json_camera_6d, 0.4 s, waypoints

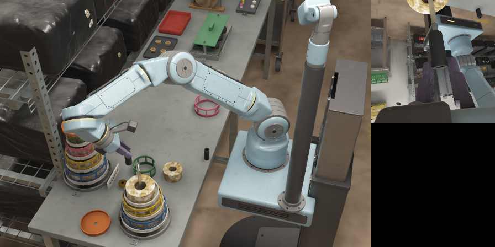R -168 86 1475, 58 50 64, -22 -66 72, 19. Base. Camera 1382, -3 -74 -68
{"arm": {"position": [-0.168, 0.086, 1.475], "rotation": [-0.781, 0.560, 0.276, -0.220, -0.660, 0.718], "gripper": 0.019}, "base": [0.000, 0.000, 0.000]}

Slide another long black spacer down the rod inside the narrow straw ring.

{"arm": {"position": [-0.143, 0.085, 1.482], "rotation": [-0.782, 0.559, 0.275, -0.220, -0.660, 0.718], "gripper": 0.009}, "base": [0.000, 0.000, 0.000]}
